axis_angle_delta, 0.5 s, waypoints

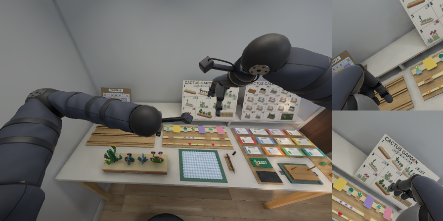R 487 -149 467, 0 0 -100, 100 0 0, 96, tips 15 -12 123, 21 106 124, 4 106 125, -13 107 122, -28 104 102. L 426 62 352, 7 -3 -100, -99 -16 -7, 5, tips 15 -32 124, 16 -61 126, 6 -43 74, -10 -40 66, -22 -39 60. Base. Head 5 41. Camera 134 7 724, 75 6 -66, 8 -100 0

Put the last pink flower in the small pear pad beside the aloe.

done
